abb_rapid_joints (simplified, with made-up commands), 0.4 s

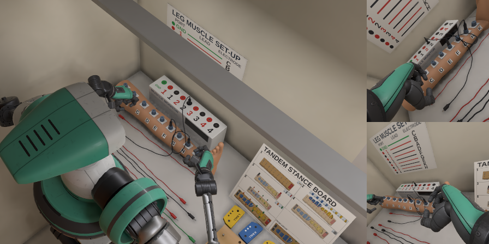R joints 6 66 -32 132 49 -26 74, 380 -76 1088, 0 82 -57, 100 0 0, 12, tips 18 28 106, 17 66 108, 6 43 74, -10 40 66, -22 39 59. L joints -25 56 10 126 48 -55 11, 382 304 999, 3 -3 -100, -96 26 -4, 11, tips 17 -28 106, 17 -66 107, 6 -43 75, -10 -40 66, -22 -39 60. Torso joints 417. Base. Camera -256 -584 2420, 44 38 -81, 71 -70 6
T_ROB_R: MoveAbsJ [6.0,66.4,-31.9,132.2,49.4,-26.0,74.4], v10, fine, tool0;
T_ROB_R: g_MoveTo 11.8;
T_ROB_R: Set_thumb [17.6,28.1,106.0];
T_ROB_R: Set_index [17.3,66.3,107.8];
T_ROB_R: Set_middle [6.0,43.4,73.8];
T_ROB_R: Set_ring [-9.7,40.1,65.9];
T_ROB_R: Set_little [-21.5,39.3,59.4];
T_ROB_L: MoveAbsJ [-24.7,55.7,9.8,126.3,48.4,-55.3,11.3], v10, fine, tool0;
T_ROB_L: g_MoveTo 11.4;
T_ROB_L: Set_thumb [17.3,-28.2,106.4];
T_ROB_L: Set_index [17.4,-66.1,107.5];
T_ROB_L: Set_middle [6.1,-43.0,74.6];
T_ROB_L: Set_ring [-9.8,-40.1,66.2];
T_ROB_L: Set_little [-21.7,-38.9,59.5];
Set_torso [416.7];
Set_base [0.0,0.0,0.0];

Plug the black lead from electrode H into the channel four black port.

T_ROB_R: MoveAbsJ [6.0,66.3,-31.9,132.2,49.4,-26.1,74.4], v10, fine, tool0;
T_ROB_R: g_MoveTo 12.2;
T_ROB_R: Set_thumb [17.6,27.7,106.4];
T_ROB_R: Set_index [17.6,66.6,107.3];
T_ROB_R: Set_middle [5.8,43.7,73.8];
T_ROB_R: Set_ring [-9.8,40.2,65.9];
T_ROB_R: Set_little [-20.9,39.6,58.6];
T_ROB_L: MoveAbsJ [-31.3,46.6,8.2,118.0,36.3,-46.7,12.5], v300, fine, tool0;
T_ROB_L: g_MoveTo 11.5;
T_ROB_L: Set_thumb [17.4,-27.5,106.3];
T_ROB_L: Set_index [17.2,-66.3,107.0];
T_ROB_L: Set_middle [6.0,-43.0,74.8];
T_ROB_L: Set_ring [-9.8,-40.1,66.3];
T_ROB_L: Set_little [-21.5,-38.9,59.6];
Set_base [-0.1,0.0,0.0];
